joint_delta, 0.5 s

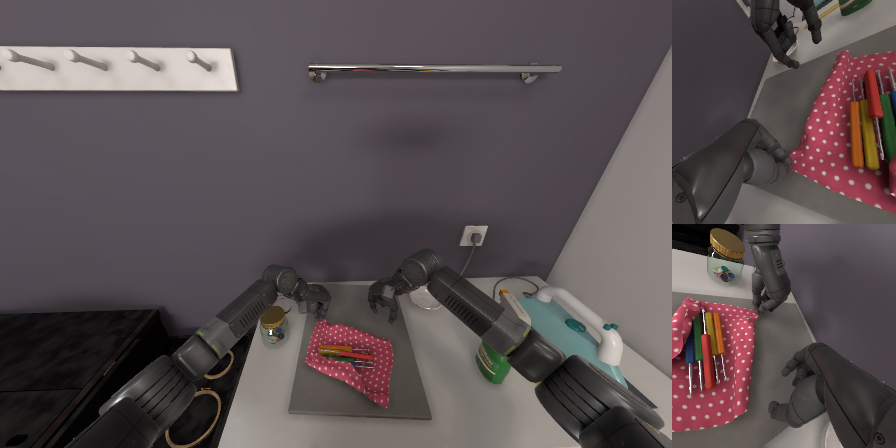R joints 62 27 -55 80 61 -74 -1, 565 -113 297, -10 -9 -99, 73 67 -13, 26, tips 15 18 124, 15 75 125, 6 44 74, -10 40 66, -21 39 59. L joints 55 18 -47 65 62 -64 -26, 598 76 239, 0 0 -100, -59 81 0, 0, tips 12 -43 125, 17 -50 125, 6 -45 63, -10 -43 56, -22 -42 51. Torso joints 327. Base. Camera 94 3 821, 89 4 -45, 4 -100 0

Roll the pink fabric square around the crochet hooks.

R473511495592378441773499t500500500i500499500m500500501r500500500l500500501 L500499499498499501499500t505484494i503515494m500500500r500500500l501501501 B500500500
